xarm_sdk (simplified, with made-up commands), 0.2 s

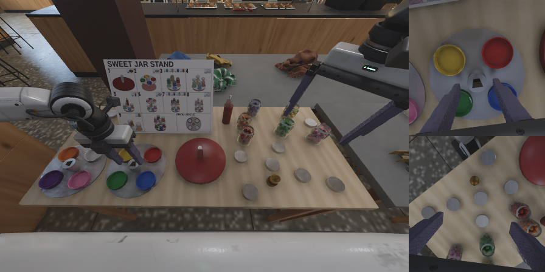R 382 -285 239, 0 0 -100, 71 71 0, 128. L 366 264 64, 0 0 -100, -1 -100 0, 62. Base. Head 0 53. Camera 144 0 500, 60 0 -80, 0 -100 0
right.set_servo_cartesian([381.9, -285.0, 238.6, -179.9, -0.1, 135.1])
right.set_gripper_position(850)
left.set_servo_cartesian([365.5, 263.7, 63.6, 179.8, 0.1, -0.6])
left.set_gripper_position(410)
base.move(0.0, 0.0, 0.0)
head.move(0.1, 52.8)

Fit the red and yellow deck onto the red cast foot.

right.set_servo_cartesian([381.9, -285.1, 238.5, -179.9, -0.1, 135.1])
left.set_servo_cartesian([365.6, 263.7, 60.6, 179.8, 0.1, -0.7])
base.move(-0.2, 0.0, 0.0)
